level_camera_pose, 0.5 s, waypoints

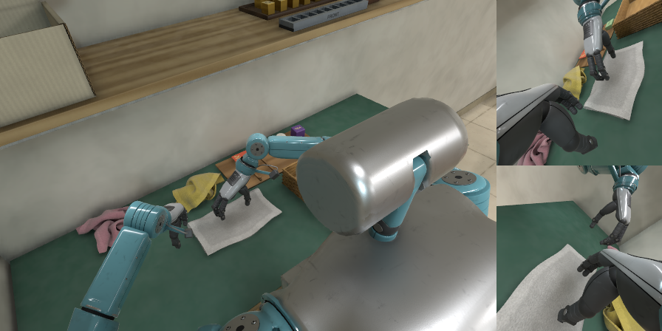R -86 741 630, -1 100 -1, -84 -1 -54, 80, tips 15 -1 124, 21 94 125, 4 94 125. L -231 696 512, 0 100 0, -2 0 -100, 59, tips 15 -10 124, 21 -84 125, 4 -84 125. Base. Camera 794, -4 66 75, 100 6 0
R479685408499600499416499446080t500500500i500500500m500500500 L442674378500600500498500400059t500500500i500500500m500500500 B500500500

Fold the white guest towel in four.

R478694407499600499417499444079 L442674378500600500498500400060
